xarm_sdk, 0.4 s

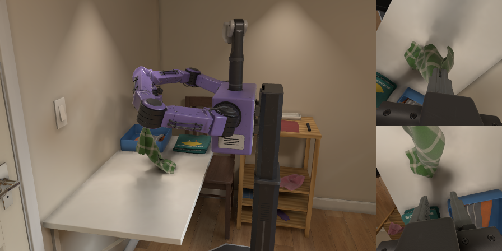R 458 -70 1023, -4 0 -100, 100 1 -4, 40. L 438 101 1060, -1 -1 -100, 86 51 -2, 2. Base. Camera -71 1509 1526, 21 -93 -31, -98 -22 0
right.set_servo_cartesian([457.9, -70.3, 1022.8, -177.8, 0.1, 90.3])
right.set_gripper_position(360)
left.set_servo_cartesian([437.6, 100.8, 1060.2, -179.1, -0.1, 120.5])
left.set_gripper_position(21)
base.move(0.0, 0.0, 0.0)

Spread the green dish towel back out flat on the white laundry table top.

right.set_servo_cartesian([491.3, -73.6, 1021.1, -180.0, 0.3, 90.3])
left.set_servo_cartesian([466.8, 105.3, 1076.0, -180.1, 0.4, 138.2])
left.set_gripper_position(0)
